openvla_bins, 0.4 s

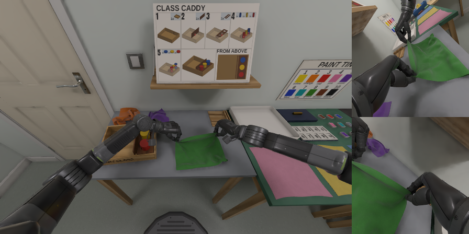R 221 88 665, -17 52 84, -28 -84 47, 0, tips 15 38 125, 24 48 125, 7 49 126, -10 43 56, -22 42 51. L 4 120 661, 24 64 73, -93 37 -1, 0, tips 15 -40 126, 24 -50 126, 7 -48 126, -10 -43 56, -22 -42 51. Base. Head 0 42. Camera 613, 0 -72 -70

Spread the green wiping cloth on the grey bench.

129 126 155 132 130 125 0 128 128 128 128 128 128 128 128 128 128 128 128 128 128 128 129 125 151 127 125 125 0 128 128 128 128 128 128 128 128 128 128 128 128 128 128 128 128 128 128 128 128
